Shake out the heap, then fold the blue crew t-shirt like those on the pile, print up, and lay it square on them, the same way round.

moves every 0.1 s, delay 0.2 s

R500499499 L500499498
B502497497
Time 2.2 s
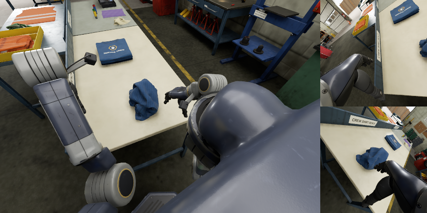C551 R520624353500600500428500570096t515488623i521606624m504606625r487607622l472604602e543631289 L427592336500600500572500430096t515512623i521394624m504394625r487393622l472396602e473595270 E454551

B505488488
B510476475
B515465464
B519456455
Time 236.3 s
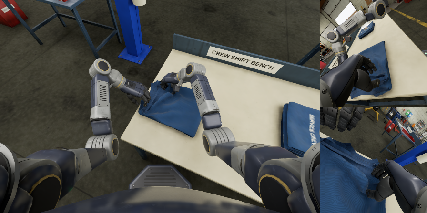C560 R515661375500600500419500558046t515516624i521577625m504577625r488577622l473580609e554621288 L479645343517598493403518514024t515473624i521434625m504433625r487433622l473431609e452623283 E500560

Rt500504500i500495500m500495500r500495500l500496500
Rt500503500i500495500m500495500r500495500l500496500
Rt500503500i500495500m500495500r500495500l500496500
Rt500503500i500495500m500495500r500495500l500495500
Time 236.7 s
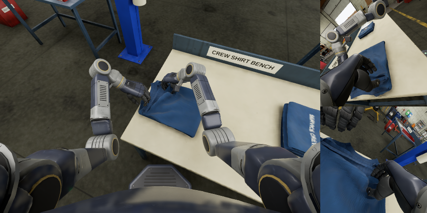C560 R515661375500600500419500558034t515522624i521571625m504571625r488571622l473575609e554621288 L479645343517598493403518514024t515473624i521434625m504433625r487433622l473431609e452623283 E500560

Rt500504500i500495500m500495500r500495500l500495500
Ri500495500m500495500r500495500l500495500
Rt500504500i500495500m500495500r500495500l500495500
Rt500504500i500495500m500495500r500495500l500495500
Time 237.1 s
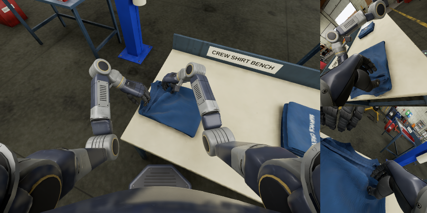C560 R515661375500600500419500558023t515526624i521564625m504564625r488564622l472568609e554621288 L479645343517598493403518514024t515473624i521434625m504433625r487433622l473431609e452623283 E500560

Rt499504500i500495500m500495500r500494500l500495500
Rt499504500i500495500m500495500r500494500l500495500
Rt500504500i500494500m500495500r500494500l500494500
Rt500505500i500494500m500494500r500494500l500494500
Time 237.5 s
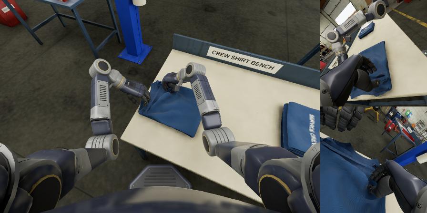C560 R515661375500600500419500558014t515530624i521559626m504558625r488559622l472562609e554621288 L479645343517598493403518514024t515473624i521434625m504433625r487433622l473431609e452623283 E500560

Rt500505500i500494500m500494500r500494500l500494500
Rt500505500i500494499m500494500r500494499l500494500
Rt500505500i500494498m500495499l500494500
Rt500506500m500496499
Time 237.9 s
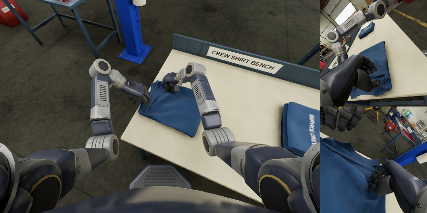C560 R515661375500600500419500558002t515535624i521552626m504552626r488551622l472555609e554621288 L479645343517598493403518514024t515473624i521434625m504433625r487433622l473431609e452623283 E500560

Rt500504499i500498499m500497499
Rt502518494i499491497m501493497
Rt504532486i497483493m502490495
Rt505541478i497478489m502487492
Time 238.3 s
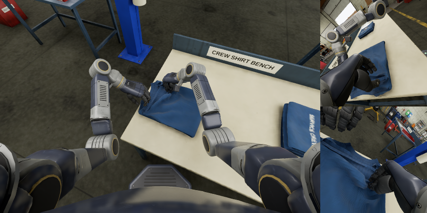C560 R515661375500600500419500558000t515535626i522550625m503549627r488547621l472549610e554621288 L479645343517598493403518514024t515473624i521434625m504433625r487433622l473431609e452623283 E500560

Rm501488493
Ri496479489
Rt505539479
hold
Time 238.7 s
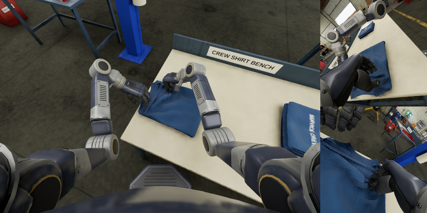C560 R515661375500600500419500558000t515537625i521550625m504547625r488547621l472549609e554621288 L479645343517598493403518514024t515473624i521434625m504433625r487433622l473431609e452623283 E500560

hold
Rm502490494
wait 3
R498496500500500498500
R495493502499500497500
R492492504498500496500
R490493505498500494500
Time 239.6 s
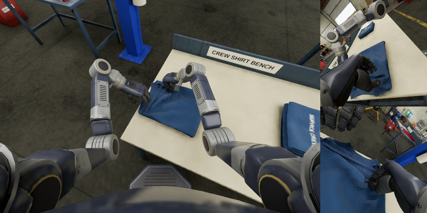C560 R515660375501600500419501558000t515538625i521550626m503547625r488547621l472549609e553620288 L479645343517598493403518514024t515473624i521434625m504433625r487433622l473431609e452623283 E500560

R489496506499501494500
R489498506500501495500
R489499506500501495500
R488499507500501495500
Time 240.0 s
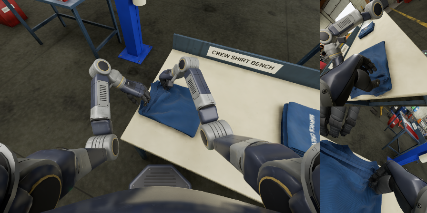C560 R511658378509600497419509558000t515538625i521550626m503547625r488547621l472549609e551617294 L479645343517598493403518514024t515473624i521434625m504433625r487433622l473431609e452623283 E500560

R487499508500501495500
R487499508499502496500
R489499506500501496500
R491499504500501497500
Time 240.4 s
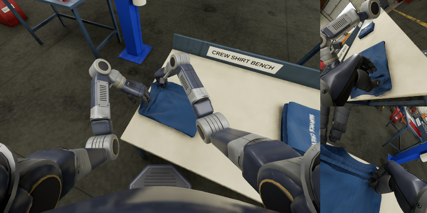C560 R506658381516599496421516559000t516538625i522550626m503547625r488547621l472549609e547613299 L479645343517598493403518514024t515473624i521434625m504433625r487433622l473431609e452623283 E500560

R496499502
R499499500
hold
hold
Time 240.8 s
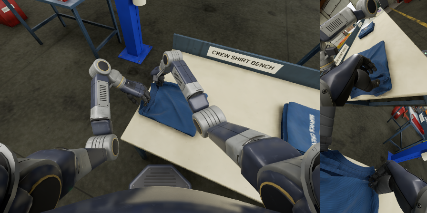C560 R502658384521598495423520561000t516538625i522550626m503547625r488547621l472549609e545609302 L479645343517598493403518514024t515473624i521434625m504433625r487433622l473431609e452623283 E500560

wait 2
Rt504531485i498483492m502494496r499503501l500503500
Rt501511495i499500499m500508500r499508500l499511501
Rt500491500i500515500m500519500r499519501l499517501
Rt499485500i501518499m500517500r500515500l500517500
Rt499481501i500517499m500516500r501509499l501510499
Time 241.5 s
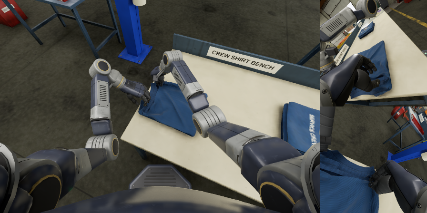C560 R502658383520598495423519561000t516540624i521554626m504551625r487552621l471556610e544609302 L479645343517598493403518514024t515473624i521434625m504433625r487433622l473431609e452623283 E500560

Rt500490500i500508500r501507500l501506499
Rt500498500m500504500l501504499
Ri500499500
hold
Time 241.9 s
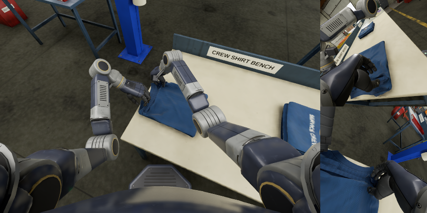C560 R502658383520598495423519561032t515523624i521571625m504570625r488567621l472570609e544609302 L479645343517598493403518514024t515473624i521434625m504433625r487433622l473431609e452623283 E500560

hold
hold
R499494500t500494500i500506500m500506500r500507500l500506500 L501501499501501502500t500507500i500493500m500493500r500493500l500493500
R497489501501499502500t500485500i500515500m500514500r500512500l500513500 L502502499502502504500t500515500i500485500m500485500r500485500l500486500
R496486503502499504500t500483500i500517500m500516500r500513500l500516500 L503504500503503505500t500520500i500480500m500483500l500482501
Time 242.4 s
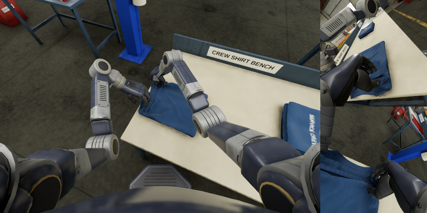C560 R502658383520598495423519561030t515524624i521569625m504570625r488569622l473572609e544609302 L479645343517598493403518514024t515473624i521434625m504433625r487433622l473431609e452623283 E500560

R497485504501499505500r500512500 L504505500503503506500m500486500r500487500
R498486506501498506500 L504504499502502505500i500493500r500491500
R499488507501498508500i500501500m500502500 L503504499502502504500l500498499
R500492507501498507500 L502504499501501503500
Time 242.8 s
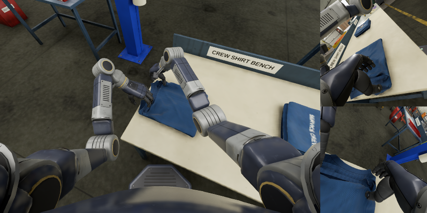C560 R501653385516599497421515560063t515508624i521586625m504586625r488584622l472589609e544608303 L480647343509599496402510518061t515491624i521414625m504416625r487418622l472412610e452624283 E500560

R500495505501499505500 L501502499501500502500
R500497502500500503500
hold
hold
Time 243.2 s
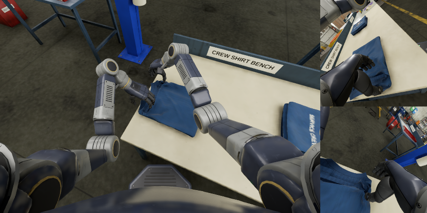C560 R500649388506600498419506558066t515506624i521587625m504587625r488588622l472589609e545607304 L480649344504600498402505520066t515494624i521413625m504413625r487412622l473414610e453624282 E500560

hold
R502511499501499501500t500497500i500503500m500503500r500503500l500502499 L501511499t500503500i500497500m500497500r500497500l499494498
R502522500 L502522499
R502526500501500502500l500503499 L502526498t500502500
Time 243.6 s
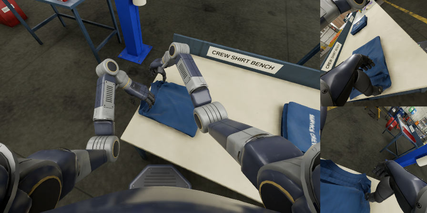C560 R500651389505600498418505557067t515506624i521588625m504588625r488588622l472590609e545607304 L480651344504600498402505520068t515495624i521412625m504412625r487411622l473413610e453624282 E500560

R502524500 L501525499
R503525499501500501500 L501525499
R502522500501500501500l500499501 L501523498500500499500
R501514499 L501513498
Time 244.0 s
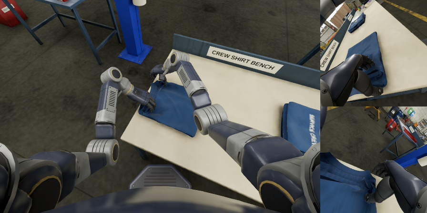C560 R501661389503600499418503557072t515504624i521590625m504590625r488590622l472593608e545608303 L481661343504600498402505520072t515497624i521410625m504410625r487409622l473411609e452625279 E500560

Rl500499500 L500504499
hold
R501500499500500501500l500502499
hold
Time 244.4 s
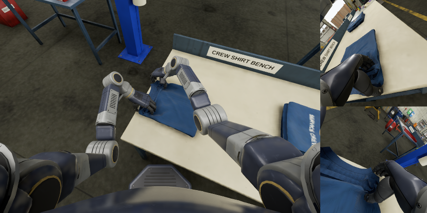C560 R501666390502600500418502557072t515503624i521590625m504590625r488590622l473590609e545608304 L481666343505600498402506520072t515497624i521410625m504410625r487409622l473411609e452625279 E500560

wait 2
Li499500501m500499501
R500501498
R500502498
hold
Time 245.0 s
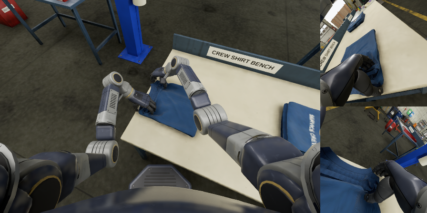C560 R501666390502600500418501557072t515503624i521590625m504590625r488590622l473589609e545608304 L481666343506600498402506520072t515497624i521410626m504410625r487409622l473411609e452625279 E500560

R501502499 L501500499m501500500
Rt501501501
R501502498 Li501500499
Rt500502501 Ll500497499
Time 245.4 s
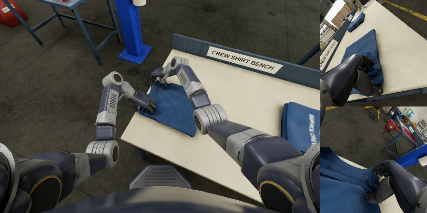C560 R501666390502600500418502557073t515502624i521590625m504590625r488590622l473589609e545608304 L481666343506600498402506520072t515497624i520410626m504410625r487409622l473411609e452625279 E500560

R501503498 Lm500499500
Rt500501500i500499500r500498500l499502500
Rt500505500i500496500m500498500r500494500l499498500
Rt500511500i500493500m500497500
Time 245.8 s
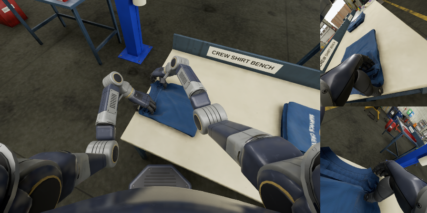C560 R501666390502600500418502558073t515503625i521590625m504590625r488590622l473589609e545607304 L481666344506600498402506519072t515497624i521410625m504410625r487409622l473409608e452625279 E500560

Rt500514500i500492500m500496500l500497500
Rt500510500i500495500m500496500r500497500l500497500
Ri500497500m500496500r500495500l500495500
Rt500504500i500498500m500496500r500494500l500495500
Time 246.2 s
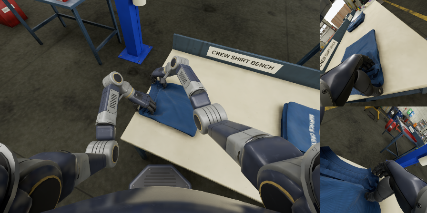C560 R501666390502600500418502558061t515509625i521583625m504587625r488585622l473586609e545607304 L481666343505600498402506520072t515497624i521410625m504410625r487409622l473408608e452625279 E500560

Rt500503500r500495500l500496500 Li500500501
Rm500498500r500496500l500497500
Rm500498500 Lm499499501
R501503498500500500500t500502500
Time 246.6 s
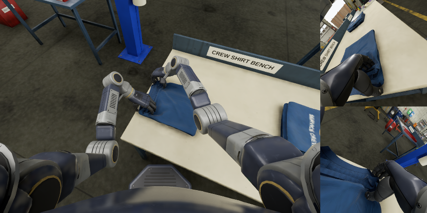C560 R501666390502600500418502558057t515509625i521580625m504583625r488578622l473580609e545607304 L481666343505600498402506520072t515497624i521409626m504410625r487409622l473408608e452625279 E500560

R500504498499500499500l500499500 L500502500499501499500
R500505498498500497500r500499500 L500503500499501497500
R500505498498500496500l500499500 L499502500498500496500i500500499
R500505498498500496500 L499502500498500497500
L500502500499500498500
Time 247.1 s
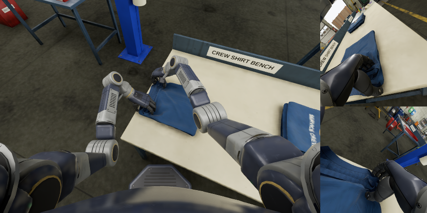C560 R501666390505600498418506558057t515509624i521580625m504581625r488576622l472578609e544605306 L481666344509600496403509520072t515497624i521410626m504410626r487409622l473408608e452625280 E500560

Lm500499500
R501503498500500500500
hold
Rt500504500i500499500m500499500 Lt499495500i500505500m500502499r500503500l500503501
R502503497t501515499i500493500m500496500 L501502499t499494500i500507500m500504499r500504500l500505501
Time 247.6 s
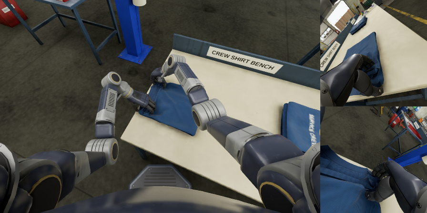C560 R501667390508600496419509558056t515509624i521580625m504581625r488576622l472578609e543604307 L481666344511599495403512520072t516497624i521409625m504409626r487409622l473408608e452625281 E500560

R503503496499500499500t502529495i500486498m500492498 L503501498t499494500m500505499r500504500l500505501
R503503497t504541489i499479496m500488497r500498500l500498500 L504501498499500498500t500494500i500506500m500505500r500504500l500502500
R502503497500500499500t504536488i499481495m500487497r500494500l500494500 L503501499t500494500i500506500m500505500r500505500l499499499
R502502497500500499500t503525490i500484496m500488498r500491499l500491500 L502502499i500506500m500505500r500505500l499497498
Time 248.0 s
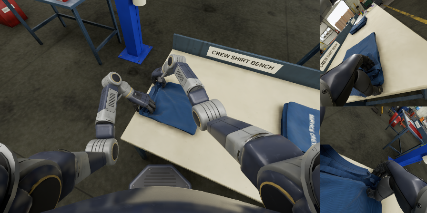C560 R501667390510599496419510557033t515524623i521570624m504575624r488576622l472578609e543605307 L482666344511599495403512520063t515493624i521416625m504414625r487413622l473417611e452625280 E500560

R503502496499500499500t502518493i500486496m500490499r500491499l500491500 L503502498500500499500t500494500i500505500m500504500r500505500l499496498
R503502496499500499500t502518493i500485496m500491499r500493500l500493500 L503501498i500505500m500504500r500505500l499496498
R503503496499500498500t502520492i499485496m500491499r500494500l500495500 L503501498499500499500t500494500i500505500m500504500r500505500l499492498
R504503496t502521491i499483495m500491498r500495500l500495500 L503501498t500495500m500504500r500505500
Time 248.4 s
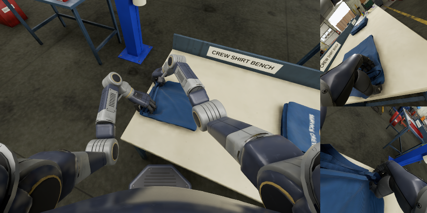C560 R502666389511599495419512557010t517540620i521563623m504565623r488565621l472567609e544605306 L483666343513599494403514520052t515488624i521422625m504420625r488420622l474418611e452625280 E500560

R504503496499500498500t502522490i499482494m500490497r500495500l500496500 L503501498500500498500t500495500i500504500m500504500r500505500
R504503496t503523490i500481494m500490497r500495500l500496500 L504501498t500496500i500504500m500504500r500506500
R504503495499500498500t503523489 L504501498499500499500t500496500i500504500m500504500r500506500
R505504495t503525488i500480493m501490497r500496499l500498500 Lt500496500i500504500m500504500r500506500
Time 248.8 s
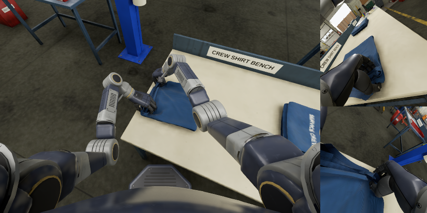C560 R503666389513599495419513557008t516539620i520562624m504563624r488562622l472562609e544605306 L484666343515599494403516519044t515484624i521426625m504425625r488425622l472410609e452625280 E500560

R504504496498500498500m501490497r500496499l500498500 L503501499t500496500i500504500m500504501r500506500
R504503496t502526487i499480492r500496499 L503501498500500499500t500496500i500504500r500506500
R504503495499500498500t502527487i498480492m500490496r500496499l501498500 L503501498t500496500i500504500m500504500r500506500
R505503495i498480492m500489496r500496499 L503501498499500499500t500496500i500504500m500505500r500506499
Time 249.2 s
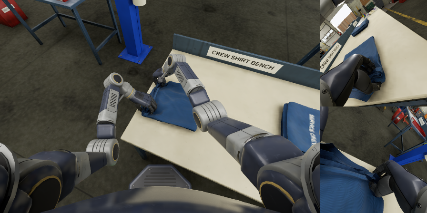C560 R504666388515599494419516557007t517539621i522561625m504561625r487559622l472559609e544605306 L485666343515599493403516519036t515481624i521431625m504430625r488432622l472410609e452625280 E500560

R505503495499500498500i499479492l500498500 L503501498499500499500t500496500i500504500r500506499
Rt503528486r501496499 L503501499t500496500i500504500m501504500r500506500
R504503496499501498500i499478492 L503502499500500499500t501495500i500505500m501505500r500505500
Rt502529486m501489496l500499500 L503501498i500505500r500505500
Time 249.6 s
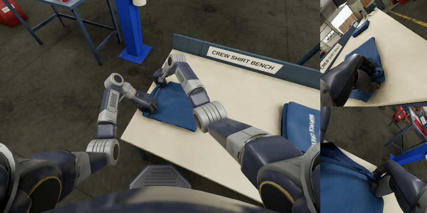C560 R505666387517598493420517557007t517538622i522561625m504560625r487558622l472557609e545606305 L486666342517598492404518519029t514479624i521435625m503434625r488439622l472410609e453625280 E500560

R503503497499500499500r500496499 L503501498499500499500t501495500i500505500m500504500r500506499
R502503498t503530485i501478491l500499500 L503501498t500495500i500506500m500505500r500506500
Rm500489496l500499500 L503501498t500494500i500506500r500506500
Rr500497499 L503502498500500499500t501494500i500506500m500505501r500506500
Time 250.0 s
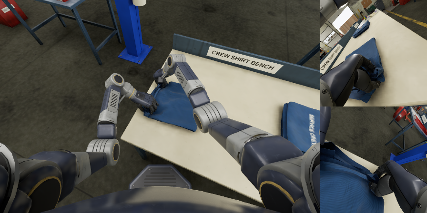C560 R505666387518598493420519557006t516538622i518560625m505559625r487556622l472556609e545606305 L487666342518598492404520519021t515476625i521440626m504439625r487444622l472410609e453625280 E500560

Ri503478491 L503502498t501493499i500507499m500505500r500507499
Rt504531484r501497500l500499500 Lt501497499i500508499m500505500
Li500507498m500506499
Li500507498
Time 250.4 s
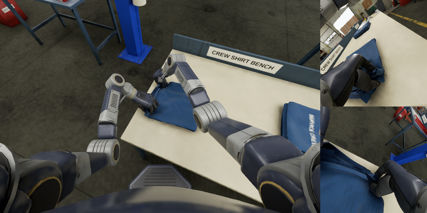C560 R505666387518598493420519557006t516538622i516559625m504558625r487555622l472555609e545606306 L488666342520598492404521520014t514475625i521446626m504445626r487450622l472410609e453625280 E500560

Ri504478491r500497499 Lm500506499
Li500501500m500505500
Rt504532484 Li500502500m500501500
Rm501489495 Lt503482496i499508497m500503498
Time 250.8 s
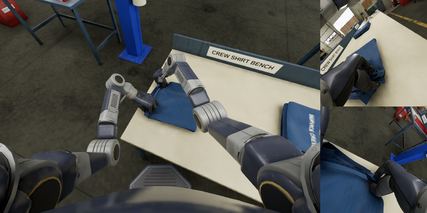C560 R505666387518598493420519557006t516538622i516559625m504558625r487554623l472554609e544606306 L488666342520598492404521520012t513477625i521452625m504448626r487452622l472410609e453625280 E500560

Rl501499500 Lt504468490i498516493m501507496l500501500
Lt506458483i497522489m501511494
Rm500489495 Ll500502500
Lr502506497l501502501
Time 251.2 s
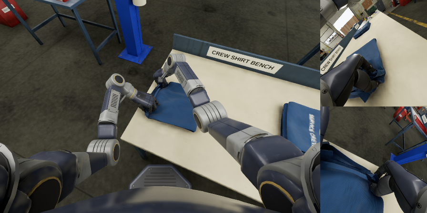C560 R505666387518598493420519557006t516538623i516559625m505558625r487554623l472554609e545606306 L488666342520598492404521520007t513473624i521453625m504449625r487451622l472411609e453625280 E500560

Lt506461483m501511495l501503501
Ri504477491 Lr501506497
Lt506461482r501505498l500499500
Rr501497499 Ll500499500
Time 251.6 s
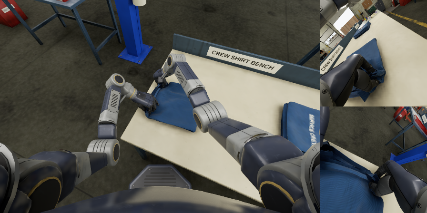C560 R505666387518598493420519557006t516538623i516559625m504558625r487554623l473553609e545606306 L488666342520598492404521520005t514472624i521453625m507450625r488452622l473414610e453625280 E500560

Rt504533484m501489495 Ll500499500
Ll500499500
Rr500497499l500499500
R504499497t504533483i504476491m501488495r500496499 L500498498
R505493497500500500500 L501492497500500501500
R507484496501500500500t503534483i503476490l500499500 L503483496501499502500
